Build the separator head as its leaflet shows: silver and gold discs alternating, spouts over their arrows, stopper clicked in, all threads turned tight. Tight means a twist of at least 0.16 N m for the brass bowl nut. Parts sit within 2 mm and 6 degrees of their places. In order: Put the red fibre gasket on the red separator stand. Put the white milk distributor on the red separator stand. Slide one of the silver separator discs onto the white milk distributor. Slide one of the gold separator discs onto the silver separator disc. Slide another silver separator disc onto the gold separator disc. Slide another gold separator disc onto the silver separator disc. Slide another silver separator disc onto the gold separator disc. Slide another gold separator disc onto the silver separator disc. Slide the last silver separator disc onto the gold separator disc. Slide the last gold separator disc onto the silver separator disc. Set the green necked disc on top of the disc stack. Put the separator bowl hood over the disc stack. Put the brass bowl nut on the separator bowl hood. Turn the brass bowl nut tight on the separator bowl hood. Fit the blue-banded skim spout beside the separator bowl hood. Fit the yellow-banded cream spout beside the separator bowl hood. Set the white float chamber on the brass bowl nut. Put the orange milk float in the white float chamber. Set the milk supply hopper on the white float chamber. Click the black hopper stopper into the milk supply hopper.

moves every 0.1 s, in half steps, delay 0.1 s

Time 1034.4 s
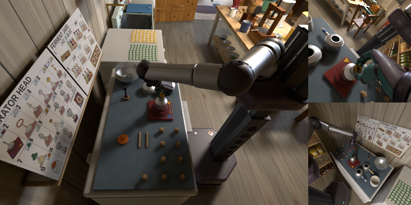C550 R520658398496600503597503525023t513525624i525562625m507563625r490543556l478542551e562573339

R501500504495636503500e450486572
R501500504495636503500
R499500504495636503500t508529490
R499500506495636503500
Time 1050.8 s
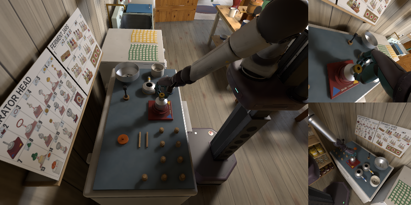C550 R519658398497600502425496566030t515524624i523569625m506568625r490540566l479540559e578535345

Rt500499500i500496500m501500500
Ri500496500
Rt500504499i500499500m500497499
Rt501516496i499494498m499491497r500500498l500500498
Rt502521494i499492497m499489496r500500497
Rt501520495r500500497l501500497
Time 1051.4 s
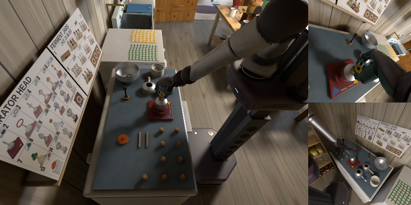C550 R519658398497600502425496566025t515526624i524566625m506566625r490540565l478540558e578535345

R503500505498520500500i499492498r500500497
R503502505498558500500t501518495r500500497l501501498
R503500503496594501500t501519495r500500497l500500498e571660347
R502498500497618503500t501523493i498491497m500491497r500500497l500500498
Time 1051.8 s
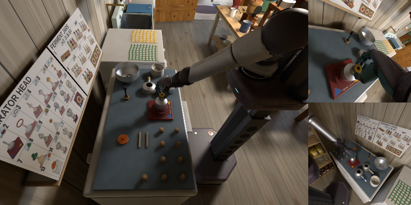C550 R520659398497600502438497578023t516526624i524565625m506564624r490540561l479540555e581540339

R500498500497632505500t501525492i498489497m500490496l500500498
R500498500497638505500t502527491i498488497m500488496r500501497l500501498
R500498502497642503500t504527491m499488495l500501498
R502500502496642501500l500501498
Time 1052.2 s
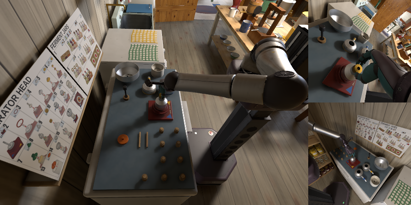C550 R519659398496600501507499600023t512527624i524564625m506565625r490541558l479541553e587568321

R502500502496642501500r499501499
R502500502496642501500
R502500502494642501500
R502500502494642501500t506526491i497488496r500502499
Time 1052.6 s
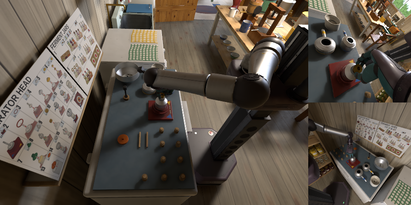C550 R519659398496600502577502564023t513527624i524565625m505565625r490542556l478541551e573577328

R502500502492642502500
R500500502492642502500
R501500504492642502500e435462594
R501498504493642504500
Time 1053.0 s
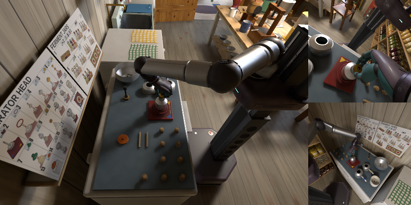C550 R519659398496600503599504489023t515526624i523565625m505564624r490543556l478541551e558576343

R501498504493642504500
R500498502493642504500
R500498502493642504500
R501498504495644503500
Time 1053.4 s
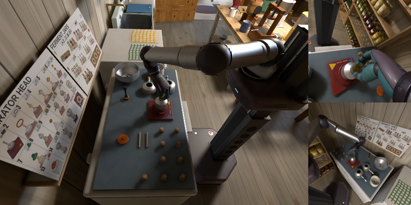C550 R519659398496600502561504421023t515526624i523565625m505564624r490543556l478541551e551569355

R503498503495642503500
R503498503495642503500
R502498502495640503500e526452486
R502498502495640503500t503527491m501489496
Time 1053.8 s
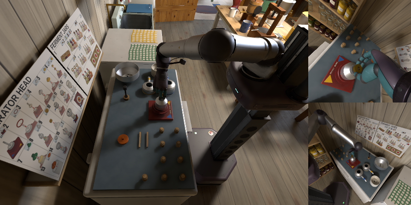C550 R519659398497600502484502401023t515526624i523565625m505564624r490543556l478541551e552561358

R502500502495640503500e547454455
R502500502495640503500
R502500502497640503500e572456435
R502500502497640503500
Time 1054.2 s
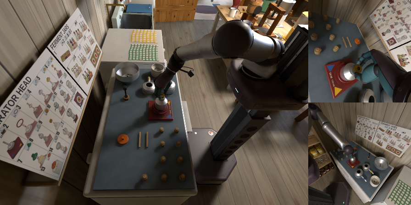C550 R519659398497600502418498443023t515526624i523565625m506564625r490543556l478541551e559553353

R502498502497640505500e592460426
R502498502497640505500
R504498501497628505500
R504500501498588502500
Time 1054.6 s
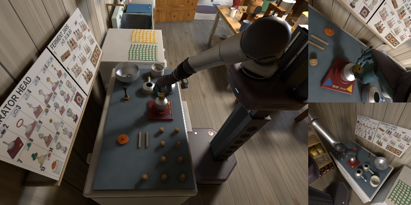C550 R519659398497600502402496519023t515526624i523565625m506565625r490543556l478541551e572545342

hold
R502500502500516500500
hold
hold
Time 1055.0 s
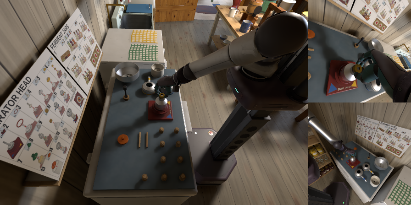C550 R519659398497600502412496546023t515527624i523565625m506565625r490543556l478541551e578542340

Rt503524492i498488496m499489496
Rt501511497i499495498m500495498
R502498502t500499500i500501500m500501500
Rt500497500i500502500m501502500
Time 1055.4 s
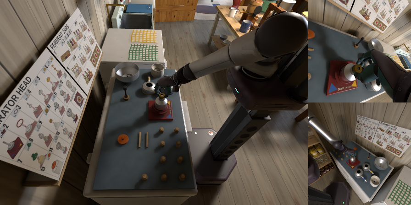C550 R519659398497600502412496546024t515527624i523566625m506566625r490543556l478541551e578542339

Rt500496500i500504500m500504500
Rt500495500i500506500m500506500r500499502l500499502
Rm500506499r500498506l501498505
Rt500498500i500502500m500503500r500499504l500499504
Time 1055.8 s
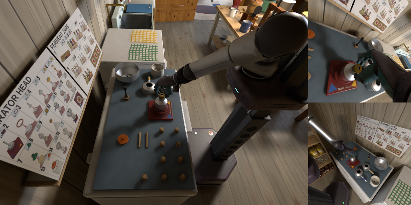C550 R519659398497600502412496546034t514522624i524572625m506571625r490542557l478541552e578542339

Rr500497504
R500500502502468500500t501501500r500498504l500500502e487516497
R500500502504424499500m500499500
R501500504503388497500e435540529
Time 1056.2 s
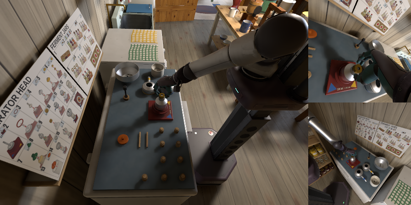C550 R519659398496600502408496538037t515521624i524573625m506573625r490539563l478540556e578542339

R503500503503370497500r500500502l500500502
R504500501503362497500e412544565
R506498501502360498500r500501501
R507498503502358498500r500501501l501500501e421548569
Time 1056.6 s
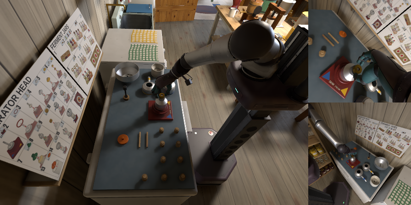C550 R519659398496600504406498467036t515521624i524573625m506572625r490539565l478540558e567549345

R507498505501358496500
R507498505503358495500e445554547
R505498505503358495500
R505498503503358495500
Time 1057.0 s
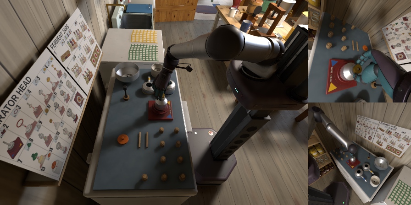C550 R519659398496600503459501409036t515521624i524573625m506572625r490540566l479540559e555557355

R503498505503360495500e474552514
R503498503503360495500
R503500503503360497500
R500498502503360497500e504548470
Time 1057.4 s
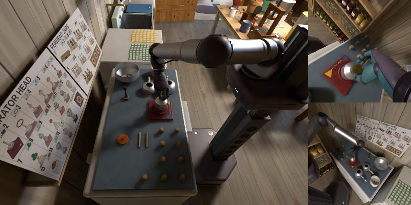C550 R519659398496600503537504407036t515521624i524573625m506572625r490540566l479540559e551565358

R500498502503360497500
R500498502505360495500
R500500502505360497500
R500500500505360497500
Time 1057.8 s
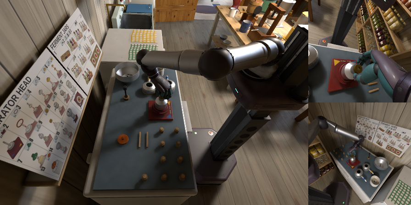C550 R519659398496600502593504463036t515521624i524573625m506572625r490540566l479540559e553571351

R502498502505360497500
R502498502507358496500e580514409
R502498502507358496500
R500498502506358499500
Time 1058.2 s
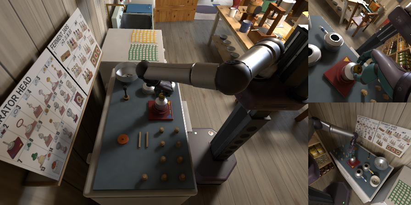C550 R519659398496600501591503541036t515521624i524573625m506572625r490540566l479540559e562574338

R500498502506360499500
R502496502506360499500
R502498502508360498500
R504498501508358498500
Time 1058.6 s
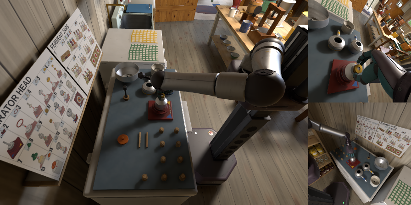C550 R519659398497600501533500594036t515521624i524573625m506572625r490540566l479540559e578571326

R504498501506360501500
R505498503506362501500
R505498505506368501500
R504496501504392501500
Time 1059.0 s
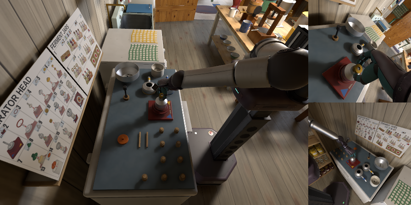C550 R519660398498600501456498590036t515521624i524573625m506572625r490540566l479540559e586555326

R502492498503432503500
hold
hold
hold
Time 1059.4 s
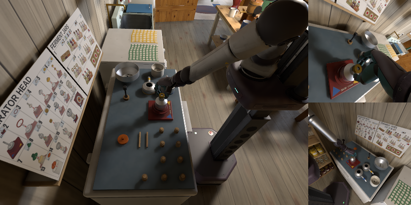C550 R519659398497600502425496566036t515521624i524573625m506572625r490540566l479540559e578537344

hold
Rt500504500i500496500m500495500
hold
Rt500504500i500496500m500495500
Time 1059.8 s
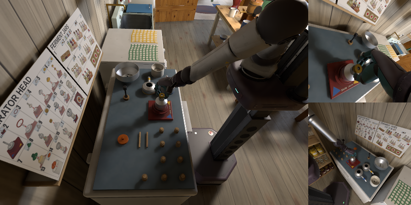C550 R519659398497600502425496566032t515523624i524571625m506570625r490540566l479540559e578536345

Rt499500500i500496500m500495500
Rt500498500i500496500m500495500
Ri500498500m500500499
Rt501510498i499497499m500495498r500500499
Rt502522495i499492498m499491496r500500497l500500497
R504500501500506500500t502529491i498487496m499486494
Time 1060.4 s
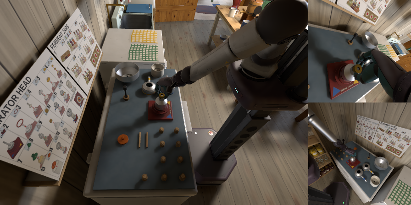C550 R519659398497600502425496566026t515525624i523567625m506566625r490540566l479540559e578536345

R503500503498540500500t502526491r500500497
R503500505496580501500t502526491i498485495m500485494r500500497l501501498e560626366
R500500502497612503500i498486496r500500497l501501498e568676352
R500498500497630505500m500487495r500500497l501501498
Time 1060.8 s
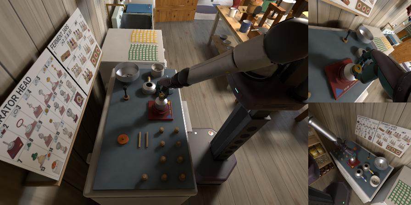C550 R519659398497600501445497583023t516526624i524566625m506564624r490540562l479540555e582543336

R500498500497638505500t502528490r500500497l500500498
R502498500497640503500
R502500500497642503500r500501497l500500498
R500500502496642501500
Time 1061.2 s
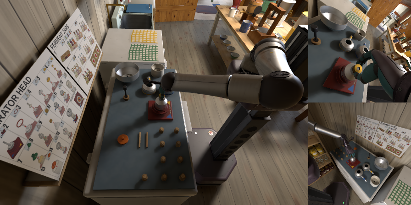C550 R519659398496600501519500598023t514526624i523565625m507564625r490540559l479541553e585569322

R500500502496642501500
R500500502494642501500r499501499l500501499
R500500502494642501500
R500500502492642502500
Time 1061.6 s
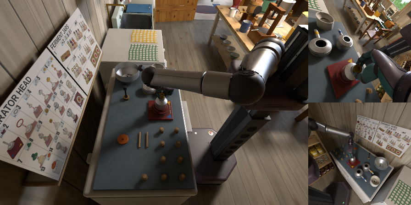C550 R519659398496600503584502555023t514526624i523565625m507565625r490541557l479541551e570576331

R500500502492642502500t505528490r500502499
R500498502493642504500e431488587
R501498504493642504500e444462588
R501498504493642504500
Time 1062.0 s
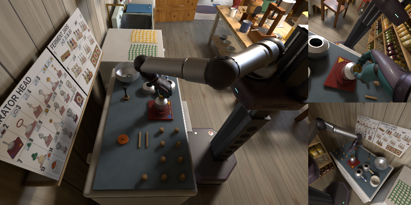C550 R519659398496600503597504477023t515526624i523565625m507564625r490543556l478542551e557575345

R501498504493642504500
R501500504493642504500
R501498504495644503500
R501498504495644503500
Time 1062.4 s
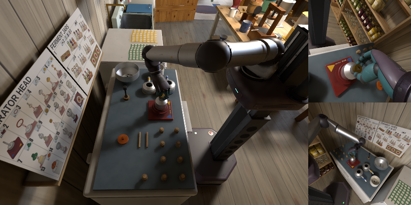C550 R519659398496600502552504414023t515526624i523565625m507564625r490543556l478542551e551568356

R503498503495644503500
R503500503495642503500
R503498503495642503500e532450479
R503498503495642503500
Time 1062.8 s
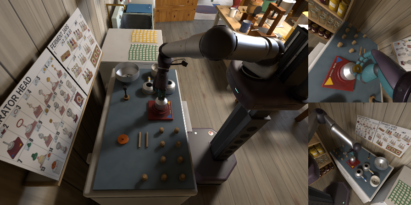C550 R519659398497600502473501404023t515526624i523565625m507564625r490543556l478542551e552559359

R505498503495642503500e554454449
R505498503495642503500
R505500503497640503500e577458430
R505500503497640503500
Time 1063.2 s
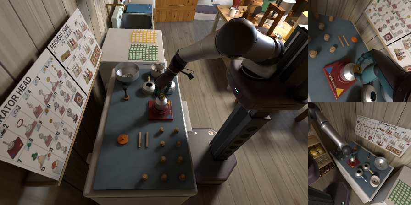C550 R519659398497600502412498453023t515526624i523565625m507564625r490543556l478542551e560551352

R504498501497642503500e593462428
R504498501497640503500
R506498501497606503500
R506498499498562502500
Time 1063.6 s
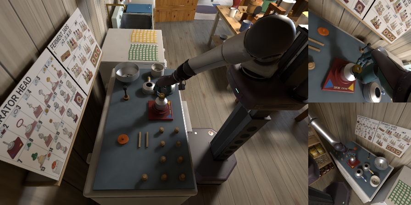C550 R519659398497600502405497530023t515526624i523565625m507564625r490543556l478542551e574544342

R504500499
hold
hold
hold
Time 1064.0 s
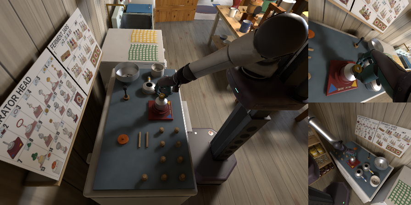C550 R519659398497600502412496547023t515527624i523566625m507565625r490543556l478542551e578542339

Rt502517496i499492498m499491497
Rt500503500i500499500m500498500
Rt500498500i500502500m500502500
Rt500496500i500503500m500503500
Rt500494499i500506499m500507499r500499501l500499501
Ri500506500m500506499r500499502l500500503
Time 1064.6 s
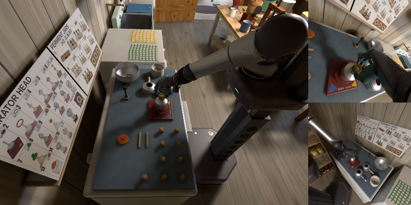C550 R519659398497600502412496547030t515524624i524569626m507568626r490543556l478542551e578542339

Rt500498500i500503500r500498506l500499503
Rm500501500r500499504l501497504
R501498504500484500500t500501501i500498500r500499507l501498505
R501498504502442500500i500499500r500499505l500500503
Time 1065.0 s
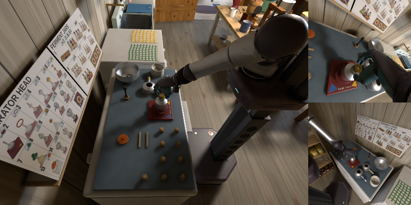C550 R519659398497600502411496546038t515520624i524573625m507573625r490541561l479539555e578542339

R501498504504402499500r500499503l500501503e445530529
R501498504504374499500r500500502l500500502
R504500501503364497500r500500501e415544560
R506500501503360497500
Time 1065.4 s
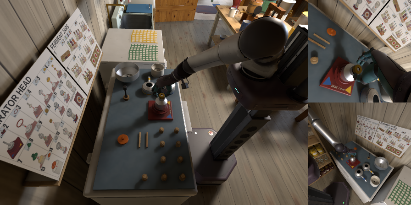C550 R519659398496600503400496494036t515521625i524572625m507573625r490540566l478539559e571546343

R507498503503360497500e421548569
R507498505501358496500
R507498505501358496500e438554555
R505498505503358495500
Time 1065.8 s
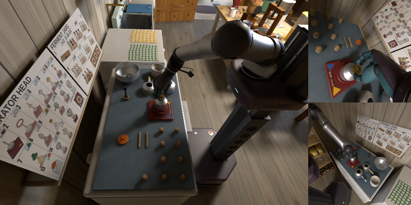C550 R519659398496600503435500424036t515521625i524572625m507573625r490540566l478539560e558553353

R505498505503358495500
R505500503503358495500
R503500503503360495500e480556502
R503498503503360497500
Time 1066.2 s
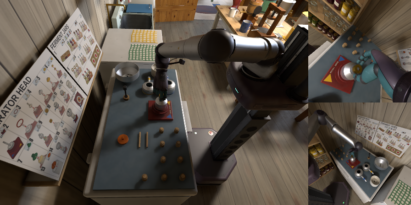C550 R519659398496600502510503401036t515521625i524572625m507573625r490540566l478539560e552561358

R503498503505360497500
R502498502505360497500
R500500502505360497500
R500500502505360495500
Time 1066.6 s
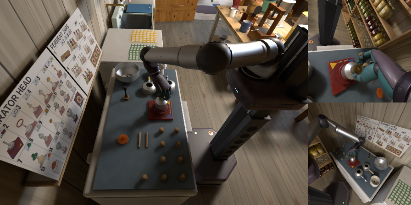C550 R520659398496600502579505438036t515521625i524572625m507573625r490540566l478539560e552568355

R500500502505358497500e545528426
R500498502505358497500
R500498502505358497500
R502498502507360496500
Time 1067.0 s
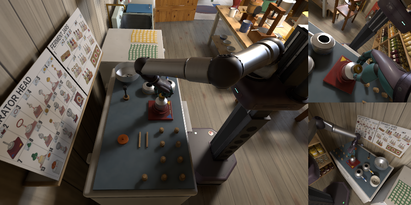C550 R519659398496600501599504514036t515521625i524572625m507573625r490540566l478539560e558572344

R502498502507360496500
R502498502508360498500e601492418
R502498502506358499500
R502498502506358499500
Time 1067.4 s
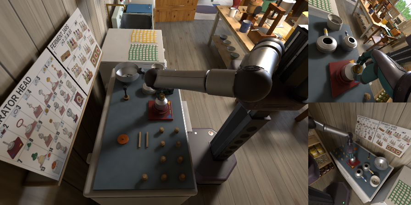C550 R519660398497600501558501581036t515521625i524572625m507573625r490540566l478539560e572572330

R502496502506360499500
R502498502506362501500e562428486
R502498502506366501500
R505498505508370500500
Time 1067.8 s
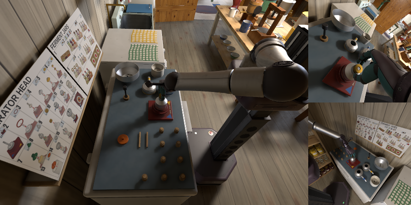C550 R519660398498600500482500598036t515521625i524572625m507573625r490540566l478539560e585563324

R505496505506380501500
R504494501505412503500
R502492498501450506500
R501492496
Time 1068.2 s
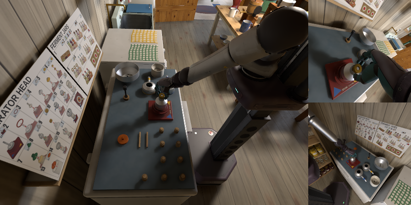C550 R519660399498600502428497570036t515521625i524572625m507573625r490540566l478539560e579540341

hold
hold
hold
R503500503500500500500t500506500i500495500m500495500
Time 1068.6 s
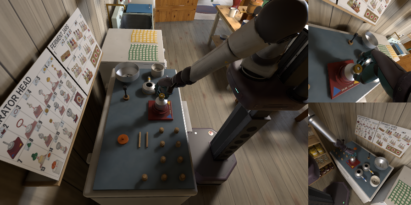C550 R519659398496600502425496566036t515521625i524572625m507573625r490540566l478539560e577536346

hold
R502498502t500506500i500495500m500495500
Rt500500499i500495500m500495500
Ri500497500m500498500
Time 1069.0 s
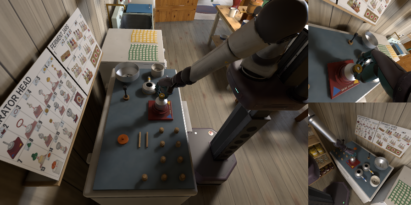C550 R519659398496600502425496566027t515525625i524567626m507568625r490540566l478539560e577536346

Rt500506498i500498499r500500499
Rt501512498i499497499m499498499r500500497l501500498
Rt501513498i499496499m499497498
R503500503500518500500m500496498r500500497l501501497
R503502505498554500500t501510498r500500497
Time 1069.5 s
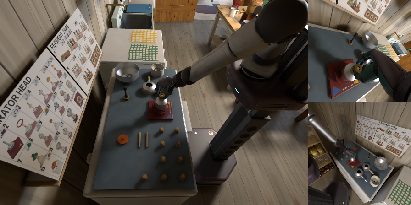C550 R520659398496600502425496566025t515527624i524567626m506568625r490540564l479539558e577536346

R501500504496590501500r500500497l501500498e573654349
R500498500495614503500r500500497l500500498
R498498500497626505500
R498498500497632505500m500498500r500500497l500500498
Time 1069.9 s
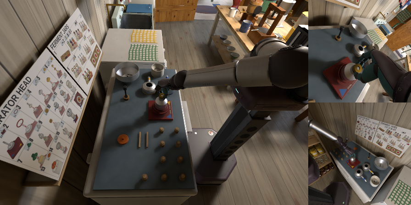C550 R520660398497600501465498594025t515526624i524567626m507566624r490540560l479540555e586554327

R500498502498634502500
R500498502498634502500r500501498l500501498
R501498504496634501500
R501498504496636501500
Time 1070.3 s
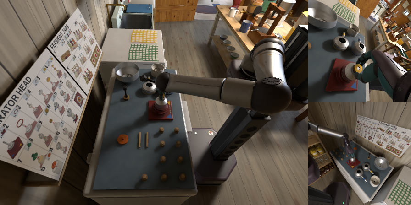C550 R519659398496600502539500592025t513527624i524567626m507567625r491540558l479540553e583575322

R501500504494636501500t504510498i499495498r499501499l500501498
R503500503494634501500
R503498503494634501500
R503498503494634501500t505510498r500502499
